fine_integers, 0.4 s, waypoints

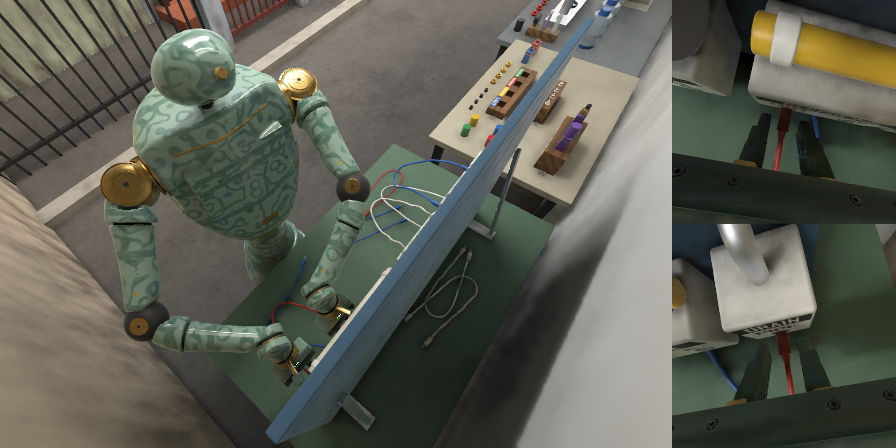R 566 -187 867, 49 10 -87, 18 -98 -1, 30. L 538 -24 867, 43 8 -90, 18 -98 0, 30. Base. Camera 715 -142 1859, -42 29 -86, 64 76 -6
56650,-18693,86696,-29706,-2571,-7858,3022,53827,-2383,86737,-30072,-2740,-6918,2957,0,0,0

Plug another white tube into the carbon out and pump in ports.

46236,-17205,97652,-30685,-1654,-5097,3022,45354,2863,97231,-30855,-1861,-4586,2957,-9,-1,0
